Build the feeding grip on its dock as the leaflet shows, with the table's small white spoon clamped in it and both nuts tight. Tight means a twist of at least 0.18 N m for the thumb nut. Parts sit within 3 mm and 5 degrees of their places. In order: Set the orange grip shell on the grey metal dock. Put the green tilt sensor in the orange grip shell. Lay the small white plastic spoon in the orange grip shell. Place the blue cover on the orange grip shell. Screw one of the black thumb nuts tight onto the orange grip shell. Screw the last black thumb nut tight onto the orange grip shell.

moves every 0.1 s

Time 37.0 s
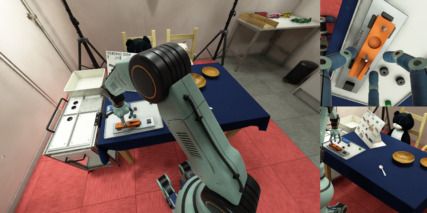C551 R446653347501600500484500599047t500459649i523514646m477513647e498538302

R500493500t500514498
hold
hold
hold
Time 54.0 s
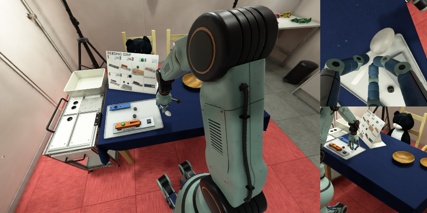C551 R502645359499600498425498434006t500483647i506504647m493504647e525524300

R452499481500453502500
R452500480500453502500
R454502481500455502500
R460509484500460502500
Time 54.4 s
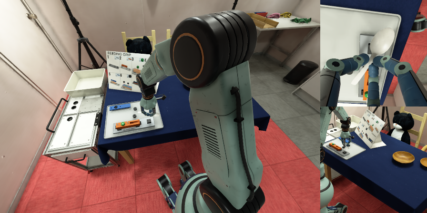C551 R481645351499600497487497401006t500483647i506504647m493504647e518525298

R468517487500468502500
R482521493500481502500
R494520498500493501500
R500512500
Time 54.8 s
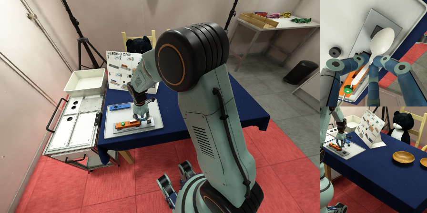C551 R472653348499600497519497402006t500483647i506504647m493504647e512530301

R500504500
hold
hold
R500502500501500500500
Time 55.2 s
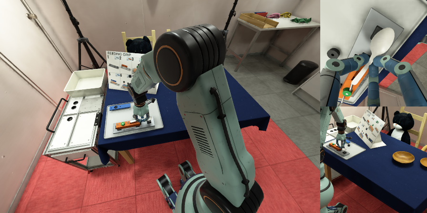C551 R472655348498600497519497402006t500483647i506504647m493504647e511530301

R501504500
R501505500
R500505500
R500506500
